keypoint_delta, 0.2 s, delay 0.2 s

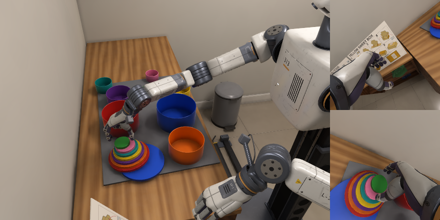R -192 808 786, 8 100 -4, -99 8 12, 79, tips 15 0 125, 24 94 126, 7 94 125, -10 41 66, -21 39 60. L 124 663 371, 0 100 0, 98 0 18, 62, tips 15 -8 124, 21 -85 126, 4 -85 125, -12 -87 121, -27 -88 109. Base. Camera 935, -1 64 77, 100 1 0

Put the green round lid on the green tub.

R501520500486502501513500498t500506500i500496500m500494500r499499500l500499500 L500500500504500501495500499t500500500i500500500m500500500r500500500l500500500
